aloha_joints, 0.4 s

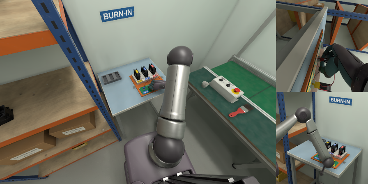R joints 26 58 -18 98 -91 -86 -39, 547 -126 26, 84 22 -50, -18 98 13, 2, tips 15 35 106, 18 59 109, 6 45 63, -10 43 56, -22 42 51. Torso joints 630. Base. Camera 13 133 707, 57 -15 -80, -26 -97 0
[0.446, 1.006, -0.315, 1.716, -1.583, -1.508, -0.679, 0.02, 0.015, 0.035, 0.106, 0.018, 0.059, 0.109, 0.006, 0.045, 0.063, -0.010, 0.043, 0.056, -0.022, 0.042, 0.051, 0.630, 0.000, 0.000, 0.000]

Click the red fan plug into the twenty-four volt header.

[0.446, 1.003, -0.315, 1.716, -1.583, -1.508, -0.675, 0.42, 0.014, 0.010, 0.118, 0.015, 0.090, 0.122, 0.006, 0.045, 0.069, -0.010, 0.042, 0.060, -0.021, 0.041, 0.054, 0.630, 0.000, 0.000, 0.000]
